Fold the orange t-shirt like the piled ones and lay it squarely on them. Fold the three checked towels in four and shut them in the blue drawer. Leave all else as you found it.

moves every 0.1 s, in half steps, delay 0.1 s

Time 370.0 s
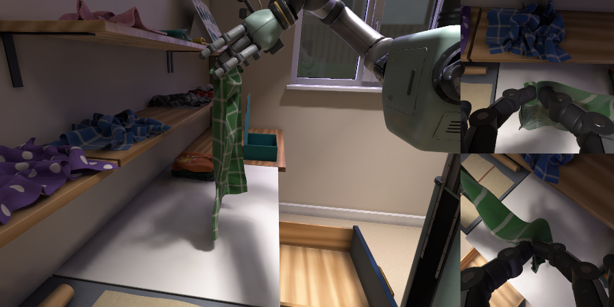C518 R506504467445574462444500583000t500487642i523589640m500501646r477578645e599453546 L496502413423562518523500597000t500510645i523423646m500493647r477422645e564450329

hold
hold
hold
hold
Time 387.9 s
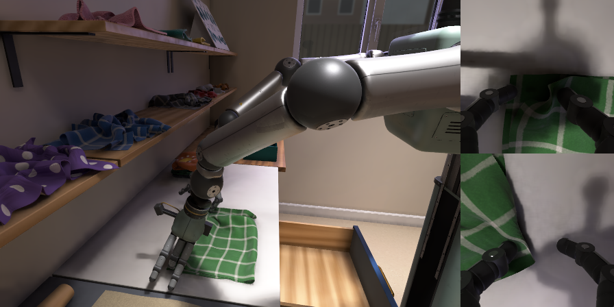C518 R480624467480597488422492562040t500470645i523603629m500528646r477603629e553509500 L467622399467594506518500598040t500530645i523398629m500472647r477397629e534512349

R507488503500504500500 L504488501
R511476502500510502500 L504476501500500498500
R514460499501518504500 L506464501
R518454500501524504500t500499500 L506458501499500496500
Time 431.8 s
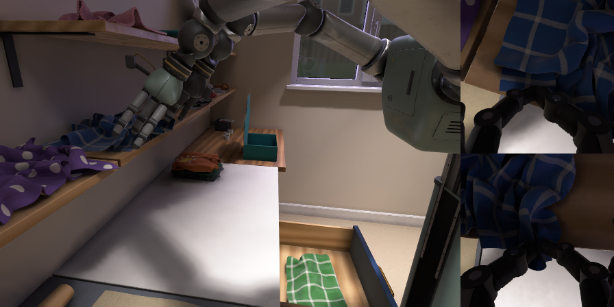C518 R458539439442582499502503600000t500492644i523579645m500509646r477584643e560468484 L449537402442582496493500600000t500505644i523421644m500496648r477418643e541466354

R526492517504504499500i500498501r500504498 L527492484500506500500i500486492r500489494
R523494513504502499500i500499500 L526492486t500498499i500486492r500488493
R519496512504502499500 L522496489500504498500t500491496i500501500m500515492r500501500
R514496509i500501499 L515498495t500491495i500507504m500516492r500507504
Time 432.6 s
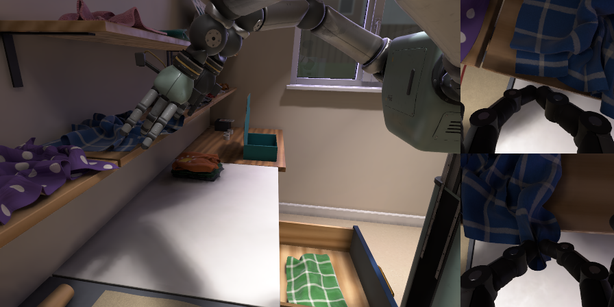C518 R464537443443582503504500600000t500492644i523577645m500509647r477586642e562464488 L455536398443582498497500600000t500507644i523417643m500493647r477417643e545464345

L502498502t500500499i500494497m500503498r500494497
L500498500t500509500i500489493m500494500r500489493
L496498501498498500500t500518500i500487492m500484500r500487491
L492498502498496502500t500519500i500488491m500482500r500487491
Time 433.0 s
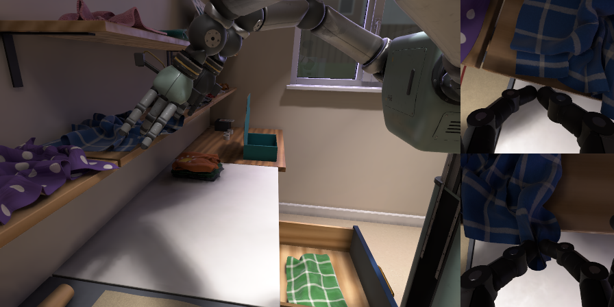C518 R464537443443582503504500600000t500492644i523577645m500509647r477587642e562464487 L455536398443582498497500600003t500511644i523410639m500491647r477410639e545464345

L490498502500496502500t500514500i500490492r500490492
L490498502500496500500t500507500
L488498503500496500500m500498500
L489498505500496500500r500496496
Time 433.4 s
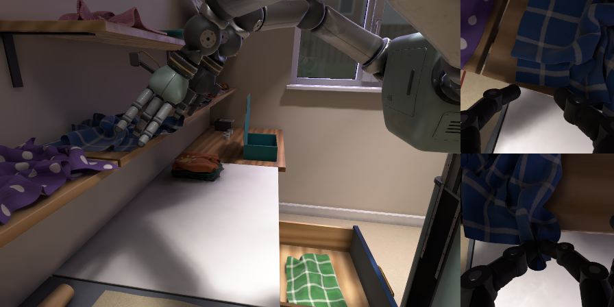C518 R464538443443582503504500600000t500492644i523577645m500509647r477587642e562464487 L452536398443582496494500600034t500527644i523399630m500475647r477400632e543464348

L486500503i500499499r500496496
L484502503t500499500
L482506504m500501500
L482510504
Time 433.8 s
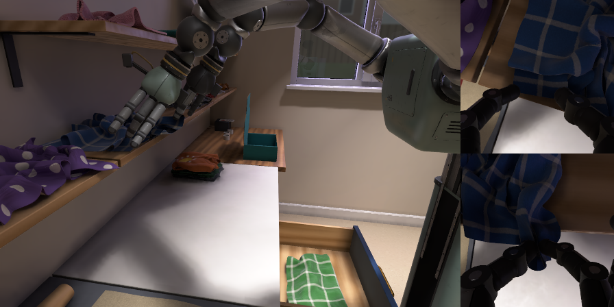C518 R464538443443582503504500600000t500492644i523577645m500509647r477587642e562464487 L448537398443582496493500600034t500527644i523398629m500475647r477400632e542465351

L487512505
L489512505
L493512504
L497516503
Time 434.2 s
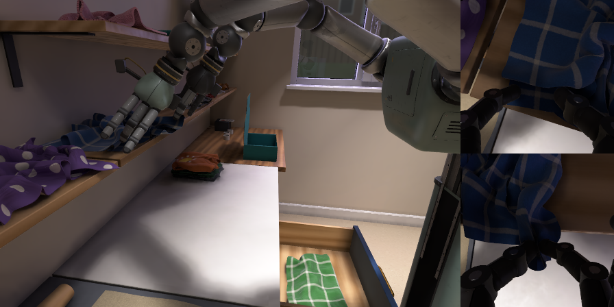C518 R464538443443582503504500600000t500492644i523577645m500509647r477587642e562464487 L444540399443582496493500600033t500526644i523398629m500476647r477400632e540468353

L498516502
L500512500
L500506502
L502506502
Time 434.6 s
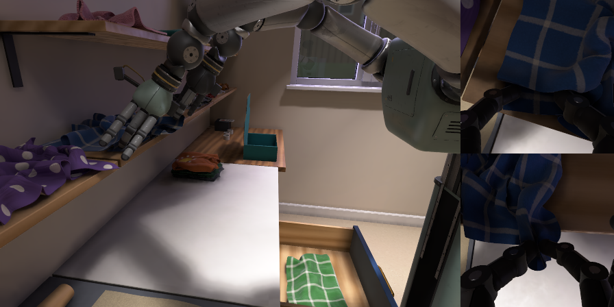C518 R464538443443582503504500600000t500492644i523577645m500509647r477587642e562464487 L443544399443582496493500600033t500526644i523397629m500476647r477400632e539470354

hold
Lt500500501
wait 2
L508504500
L512504499
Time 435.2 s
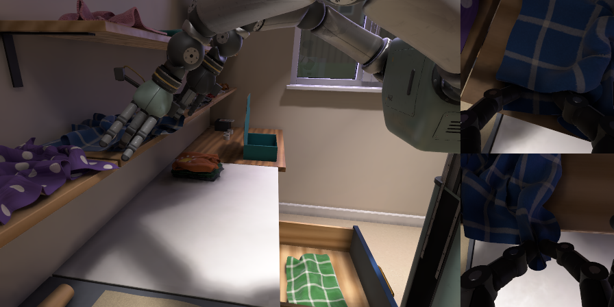C518 R464537443443582503504500600000t500492644i523577645m500509647r477587642e562464487 L443544399442582496493500600032t500525645i523397629m500476647r477400632e539470354

L514504499t500501501
L516504500
L516504500
L515504501498500498500
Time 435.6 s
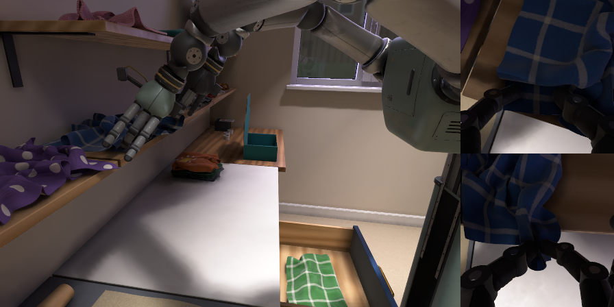C518 R464538443443582503504500600000t500492644i523577645m500509647r477587642e562464487 L445544399442581496492499600032t500526645i523397629m500476647r477400632e540470352

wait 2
Lt500501500
hold
Lt500497500m500502500r500497497
Lt500494500m500505500
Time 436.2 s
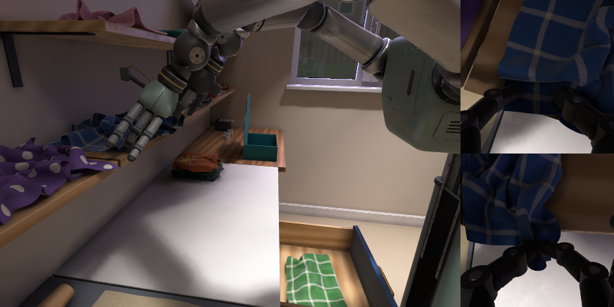C518 R464538443443582503504500600000t500492644i523577645m500509647r477587642e562464487 L446544399442582496492500600032t500526645i523397629m500476647r477400632e540469352

L505504503m500505500
L505506503t500494500m500505500
L505506503t500494500m500505500
Lt500494500m500505500
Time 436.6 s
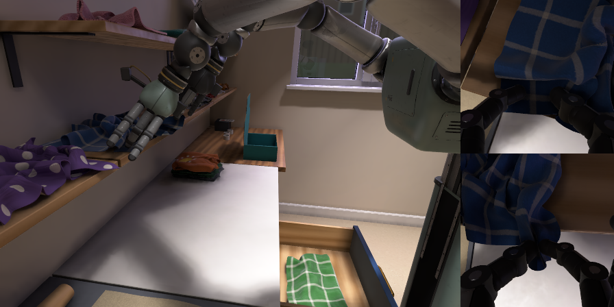C518 R464537443443582503504500600000t500492644i523577645m500509647r477587642e562464487 L446543400442582496492500600022t500522646i523397629m500481647r477401632e540469352

L504506501t500493499m500505500
L504506501t500493499m500505500
L502506502t500493499m500505500
L502506502m500505500
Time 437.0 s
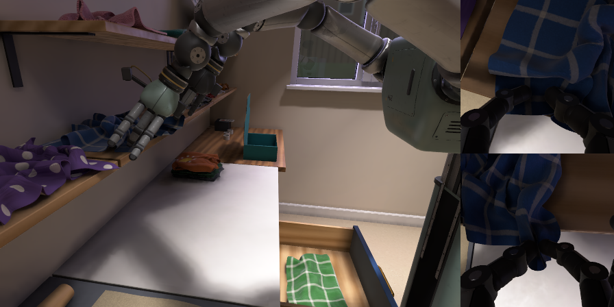C518 R464537443443582503504500600000t500492644i523577645m500509647r477587642e562464487 L446543400442582496492500600011t500516645i523397629m500487647r477401632e540469353

Lt500495500m500506500
L502504502t500495500m500506500
Lt500495500m500506500
L502506502t500495500m500506500
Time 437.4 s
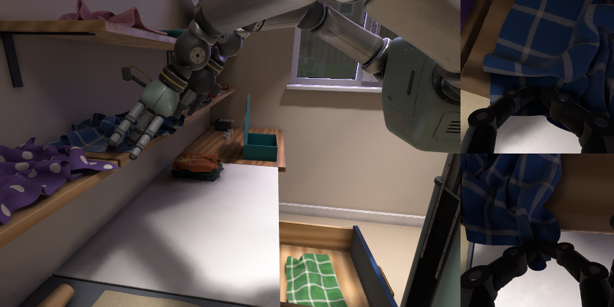C518 R464537443443582503504500600000t500492644i523577645m500509647r477587642e562464487 L446543401442582496492500600000t500511645i523397629m500494647r477401632e539469353

Lt500495500m500506500
L504506499t500495500m500505499
L504506499t500494500
Lt500493499
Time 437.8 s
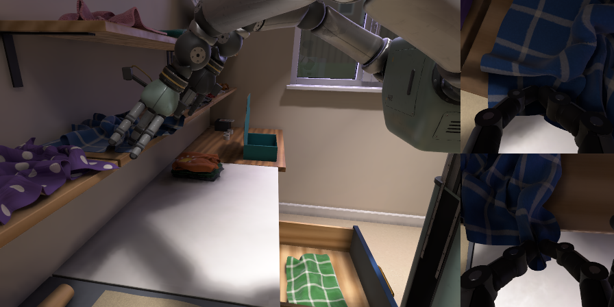C518 R464537443443582503504500600000t500492644i523577645m500509647r477587641e562464487 L446543401442582496492500600000t500509646i523397629m500496648r477401632e539469354

Lt500492496i500501501m500514493r500497497
Lt500480489i500505504m500532480r500499499
Lt500470479i500506505m500545463r500502502
Lt500467477i500506505m500548457r500505504
Li500506505r500506504
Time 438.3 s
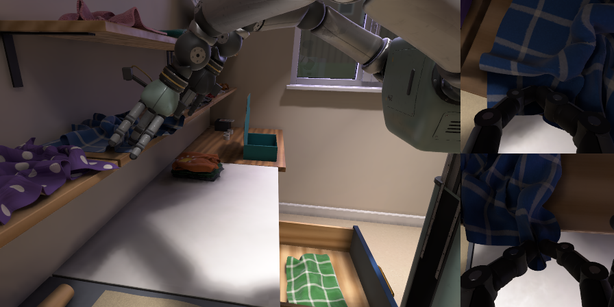C518 R464538443443582503504500600000t500492644i523577645m500509647r477587641e562464487 L446543401442582496492500600000t500506645i523402633m500496648r477403634e539469354

Lt500469478i500507505m500548458r500506504
Li500507505r500505504
Li500507504r500507504
Li500507504
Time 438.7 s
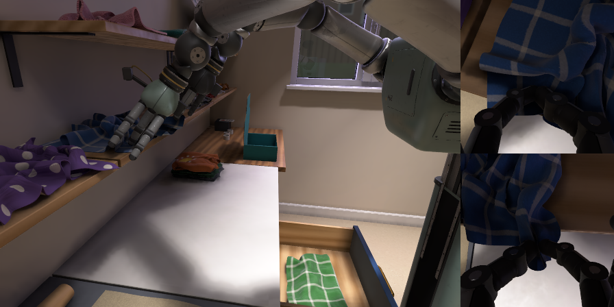C518 R464537443443582503504500600000t500492644i523577645m500509647r477587641e562464487 L446543402442582496492500600000t500505644i523410639m500496648r477410639e539469354

Lt500470479m500547459r500503501
L503506495t500480487i500498499m500535473r500495497
L503504493t500502497i500489493m500506492r500488492
L502504491t500518500i500487491m500483498r500487491
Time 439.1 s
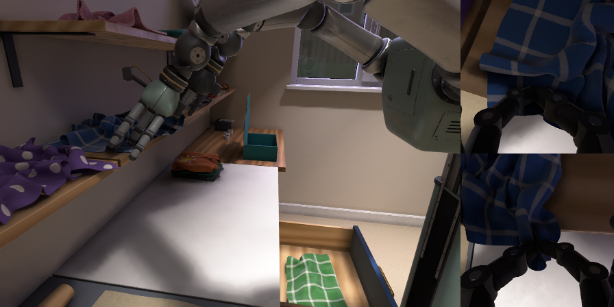C518 R464537443443582503504500600000t500492644i523577645m500509647r477587641e562464487 L446544401442582496492500600000t500506644i523413641m500496647r477412640e539469354

L504504491t500520501i500487490m500479500r500488491
L504502491t500521502m500482502r500492493
L505500495t500519502i500495496m500491501
L503502497t500515501r500499499
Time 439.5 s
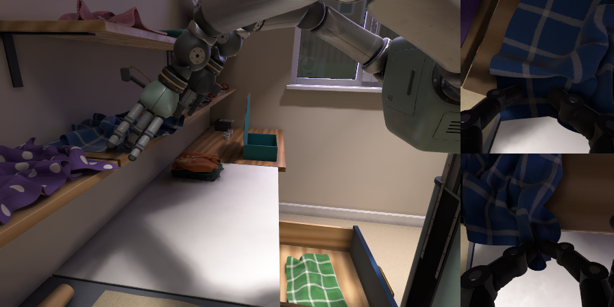C518 R464537442443582503504500600000t500492644i523577645m500509647r477587641e562464487 L446544399443582495492500600027t500522644i523399630m500478646r477399630e540469352

L501502496t500511501r500496496
L503502495t500505501m500501500r500497497
L503502495t500493499i500502501m500510497r500499499
Lt500484497i500504504m500521493r500502501
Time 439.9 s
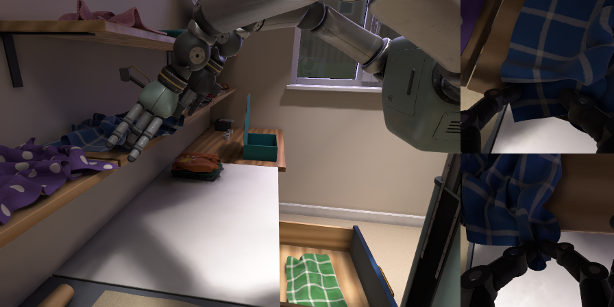C518 R464537443443582503504500600000t500492644i523577645m500509647r477587641e562464487 L446544398443582496492500600037t500532645i523397629m500477646r477400632e540469351

L503502497t500475493i500506505m500529487r500504503
L503502495504500499500t500499501i500498498m500490503r500497498
L503500497510500498500t500507503r500495496
L504500499514500497500t500513504
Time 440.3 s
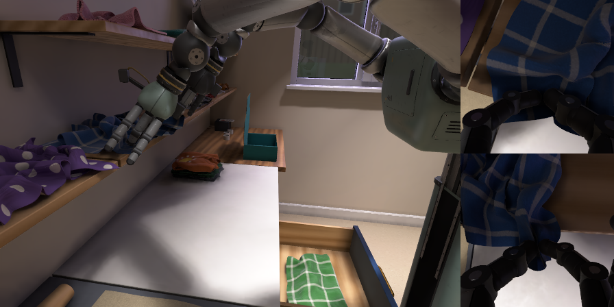C518 R464538443443582503504500600000t500492644i523577645m500509647r477587641e562464487 L446544397443582498492498600009t500517642i523400632m500490643r477405635e540470350

L502502500514500497500t500511503
L502504500t500506502m500491502r500496496e499504496
Lt500501500m500491502
Lt500498499m500489503r500497497
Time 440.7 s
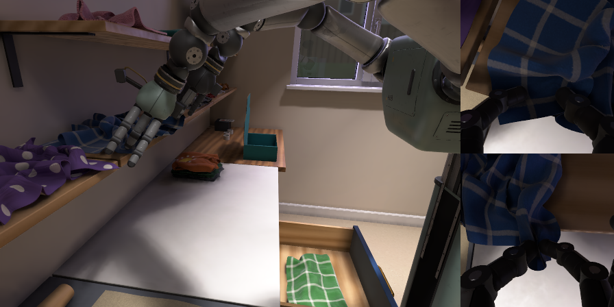C518 R464537443443582503504500600000t500492644i523577645m500509647r477587641e562464487 L446544397444583504492490599029t500529646i523397629m500482645r477400632e541471346

Lm500489503r500496496
Lm500488503r500496496
Lt500499500m500487504
Lm500487504
L504506499496500499500m500487504
L504508499494500499500m500487503
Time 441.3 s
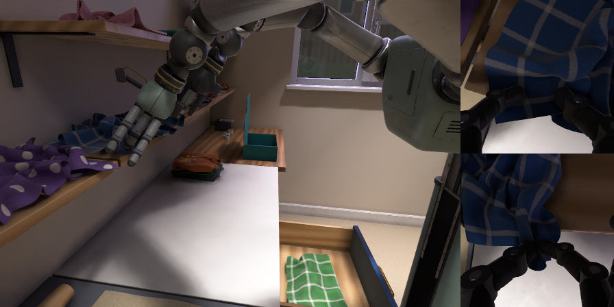C518 R464537443443582503504500600000t500492644i523577645m500509647r477587641e562464487 L446543397444583504492490599030t500526645i523397629m500479646r477401632e541470346

Lm500487503
L502508498498498500500m500487503
L503508495m500487503
L503508495m500487503
